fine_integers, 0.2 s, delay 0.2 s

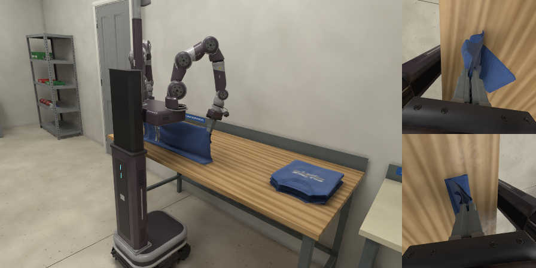R 207 -318 214, -21 18 -96, -98 -1 21, 4. L 210 310 214, -21 -17 -96, 98 -2 -21, 7. Base. Camera -875 -1224 617, 71 64 -29, 68 -73 4
20745,-31811,21394,21688,-21946,-4363,360,20972,31045,21432,-21852,-21730,4274,729,0,0,0

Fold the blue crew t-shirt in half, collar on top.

22949,-31827,19585,21537,-21838,-4402,107,23132,31067,19559,-21694,-21612,4323,664,-11,0,0
